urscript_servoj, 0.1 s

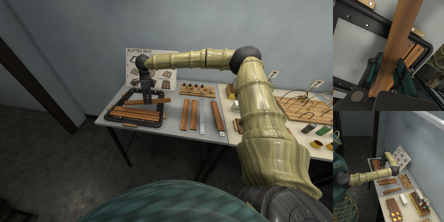R joints 103 35 74 95 110 84 -21, 749 -100 81, -17 3 -98, -96 21 18, 38. Torso joints 561. Base. Head -18 45. Camera 128 -26 592, 67 -22 -71, -31 -95 0
servoj([1.8011, 0.6113, 1.2882, 1.6635, 1.9138, 1.4727, -0.3663])
rq_move(168)
set_torso([0.561])
set_base([0.000, 0.000, 0.0000])
set_head([-0.3158, 0.7851])

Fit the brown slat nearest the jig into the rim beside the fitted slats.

servoj([1.7745, 0.5481, 1.2985, 1.5860, 1.9447, 1.4323, -0.1499])
rq_move(255)
set_base([0.000, 0.000, -0.0001])
set_head([-0.3137, 0.7850])
